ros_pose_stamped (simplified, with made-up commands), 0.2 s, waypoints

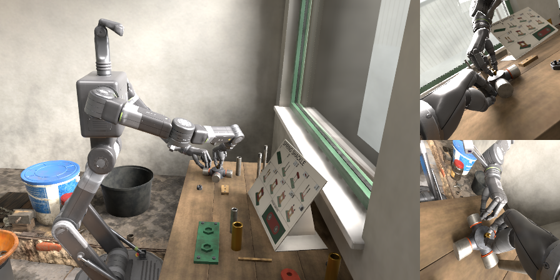R 511 5 62, 0 0 -100, -42 91 0, 1, tips 14 36 124, 15 61 126, 6 44 71, -10 40 64, -21 39 57. L 457 58 23, 43 -36 -83, -80 27 -53, 0, tips 14 -40 123, 23 -49 125, 6 -49 125, -10 -41 60, -21 -40 54. Base. Camera 295 -1535 739, 10 94 -33, 99 -10 3
right_pose: {position: {x: 0.5108, y: 0.0047, z: 0.0618}, orientation: {x: 0.216, y: -0.976, z: 0.001, w: 0.001}}
right_gripper: {position: 0.0010}
right_thumb: {thumb_x: 0.0143, thumb_y: 0.0363, thumb_z: 0.1239}
right_index: {index_x: 0.0155, index_y: 0.0611, index_z: 0.1258}
right_middle: {middle_x: 0.0063, middle_y: 0.0436, middle_z: 0.0715}
right_ring: {ring_x: -0.0097, ring_y: 0.0403, ring_z: 0.0637}
right_little: {little_x: -0.0211, little_y: 0.0392, little_z: 0.0571}
left_pose: {position: {x: 0.4571, y: 0.0581, z: 0.0235}, orientation: {x: -0.534, y: 0.793, z: -0.282, w: 0.078}}
left_gripper: {position: 0.0000}
left_thumb: {thumb_x: 0.0144, thumb_y: -0.0405, thumb_z: 0.1235}
left_index: {index_x: 0.0234, index_y: -0.0493, index_z: 0.1251}
left_middle: {middle_x: 0.0058, middle_y: -0.0494, middle_z: 0.1250}
left_ring: {ring_x: -0.0096, ring_y: -0.0408, ring_z: 0.0602}
left_little: {little_x: -0.0213, little_y: -0.0400, little_z: 0.0545}
base: {forward: 0.0000, left: 0.0000, turn_left: 0.000}

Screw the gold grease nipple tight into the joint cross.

right_pose: {position: {x: 0.5106, y: 0.0031, z: 0.0618}, orientation: {x: 0.207, y: -0.978, z: 0.002, w: 0.001}}
right_gripper: {position: 0.0005}
right_thumb: {thumb_x: 0.0173, thumb_y: 0.0544, thumb_z: 0.1176}
right_index: {index_x: 0.0191, index_y: 0.0400, index_z: 0.1180}
right_middle: {middle_x: 0.0063, middle_y: 0.0436, middle_z: 0.0685}
right_ring: {ring_x: -0.0097, ring_y: 0.0403, ring_z: 0.0608}
right_little: {little_x: -0.0201, little_y: 0.0397, little_z: 0.0552}
left_pose: {position: {x: 0.4568, y: 0.0581, z: 0.0236}, orientation: {x: -0.534, y: 0.793, z: -0.281, w: 0.078}}
left_thumb: {thumb_x: 0.0144, thumb_y: -0.0430, thumb_z: 0.1221}
left_index: {index_x: 0.0236, index_y: -0.0478, index_z: 0.1241}
left_middle: {middle_x: 0.0054, middle_y: -0.0488, middle_z: 0.1249}
left_ring: {ring_x: -0.0097, ring_y: -0.0410, ring_z: 0.0600}
left_little: {little_x: -0.0209, little_y: -0.0400, little_z: 0.0545}
base: {forward: -0.0001, left: 0.0000, turn_left: 0.000}
